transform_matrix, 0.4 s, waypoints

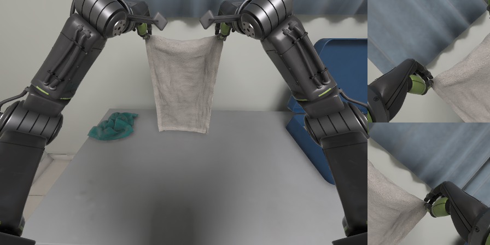R 636 -122 1260, 70 2 -71, 71 10 70, 1, tips 16 43 123, 22 59 126, 3 58 126, -13 51 122, -28 53 109. L 640 123 1259, 70 1 -72, -71 14 -69, 0, tips 16 -45 122, 21 -58 126, 4 -56 125, -12 -52 122, -27 -54 109. Base. Head 0 42. Camera 108 0 1344, 74 0 -67, 0 -100 0
right matrix: -0.084 0.706 0.703 0.636 0.995 0.101 0.018 -0.122 -0.058 0.701 -0.711 1.260; gripper: 0.001; thumb: 0.016 0.043 0.123; index: 0.022 0.059 0.126; middle: 0.003 0.058 0.126; ring: -0.013 0.051 0.122; little: -0.028 0.053 0.109
left matrix: -0.094 -0.710 0.698 0.640 -0.990 0.139 0.007 0.123 -0.102 -0.691 -0.716 1.259; gripper: 0.000; thumb: 0.016 -0.045 0.122; index: 0.021 -0.058 0.126; middle: 0.004 -0.056 0.125; ring: -0.012 -0.052 0.122; little: -0.027 -0.054 0.109
base: 0.000 0.000 0.000
head: 0.000 0.733

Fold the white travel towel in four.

right gripper: 0.000; thumb: 0.018 0.065 0.112; index: 0.019 0.041 0.119; middle: 0.004 0.051 0.122; little: -0.027 0.053 0.109
left matrix: -0.094 -0.711 0.697 0.640 -0.990 0.138 0.007 0.123 -0.102 -0.689 -0.717 1.259; gripper: 0.001; thumb: 0.018 -0.064 0.112; index: 0.020 -0.043 0.119; middle: 0.004 -0.050 0.122
